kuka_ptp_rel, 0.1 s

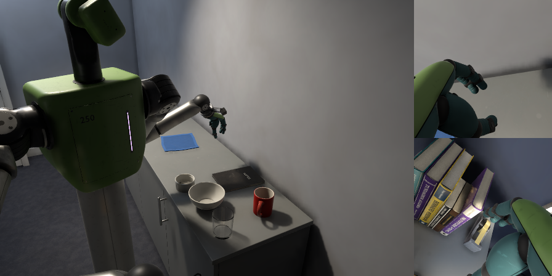R joints 54 34 -64 95 26 -84 73, 614 -177 898, 0 0 -100, 94 -35 0, 96, tips 15 -12 123, 21 106 124, 4 106 125, -13 107 122, -28 104 102. L joints -43 -1 91 122 28 -79 31, -94 647 912, 0 4 -100, 19 -98 -4, 44, tips 15 -26 125, 21 -84 125, 4 -87 125, -10 -34 63, -20 -35 59. Camera 846 -328 1552, -65 62 -44, 69 72 0

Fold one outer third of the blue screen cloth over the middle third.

R: PTP_REL {A1 0.02, A2 -0.08, A3 -0.01, A4 -0.16, A5 0.01, A6 0.05, A7 -0.05}
L: PTP_REL {A1 3.32, A2 -0.46, A3 3.53, A4 -1.43, A5 -2.55, A6 -1.15, A7 -1.86}
L: GRIP(43.6)
